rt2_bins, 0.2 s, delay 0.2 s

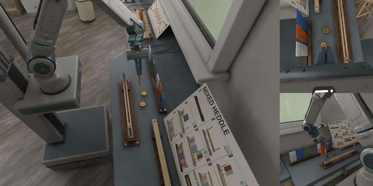R 512 -50 144, -1 -56 -83, -100 3 0, 3. Camera 409 -678 790, 10 60 -79, 98 -18 -1

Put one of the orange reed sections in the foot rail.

0 109 126 122 129 128 128 255
